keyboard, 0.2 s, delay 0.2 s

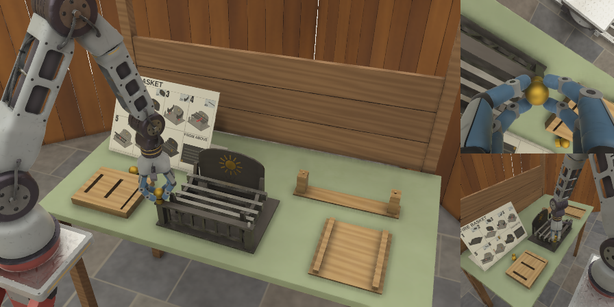R -248 928 1074, 0 100 0, -99 0 -17, 16, tips 19 -16 145, 18 16 145, -18 15 144, -18 -15 145. Base. Camera 1057, -2 59 81, 100 4 0

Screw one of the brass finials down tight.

> r1 e2 x1 thumb 0 -3 1 index 0 -3 0 middle 0 -2 0 ring 0 3 0
